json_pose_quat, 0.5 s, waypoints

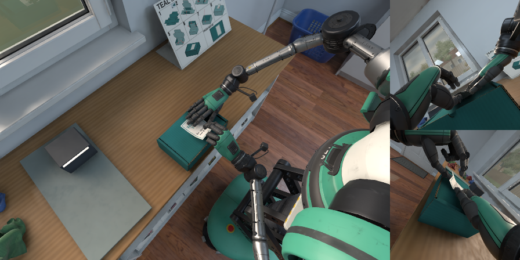R 471 -66 806, 7 33 -94, 17 93 33, 31, tips 57 104 74, 26 145 95, 5 156 99, -18 146 96, -40 122 86. L 413 11 893, 91 -4 -41, -41 0 -91, 18, tips 15 -28 124, 24 -61 125, 7 -61 125, -10 -41 60, -22 -40 54. Base. Camera 248 317 1545, 27 -37 -89, -77 -64 3
{"right": {"position": [0.471, -0.066, 0.806], "rotation": [0.021, 0.091, 0.981, 0.168], "gripper": 0.031, "thumb": [0.057, 0.104, 0.074], "index": [0.026, 0.145, 0.095], "middle": [0.005, 0.156, 0.099], "ring": [-0.018, 0.146, 0.096], "little": [-0.040, 0.122, 0.086]}, "left": {"position": [0.413, 0.011, 0.893], "rotation": [0.371, -0.586, 0.601, -0.396], "gripper": 0.018, "thumb": [0.015, -0.028, 0.124], "index": [0.024, -0.061, 0.125], "middle": [0.007, -0.061, 0.125], "ring": [-0.010, -0.041, 0.060], "little": [-0.022, -0.040, 0.054]}, "base": [0.000, 0.000, 0.000]}

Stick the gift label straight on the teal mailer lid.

{"right": {"position": [0.467, -0.070, 0.789], "rotation": [0.007, 0.092, 0.987, 0.130], "gripper": 0.016, "thumb": [0.054, 0.105, 0.074], "index": [0.028, 0.134, 0.105], "middle": [0.003, 0.142, 0.112], "ring": [-0.018, 0.136, 0.107], "little": [-0.040, 0.121, 0.088]}, "left": {"position": [0.405, 0.012, 0.893], "rotation": [0.370, -0.587, 0.602, -0.395], "gripper": 0.021, "thumb": [0.015, -0.026, 0.124], "index": [0.024, -0.062, 0.125], "middle": [0.007, -0.062, 0.125], "ring": [-0.010, -0.040, 0.064], "little": [-0.021, -0.039, 0.059]}}
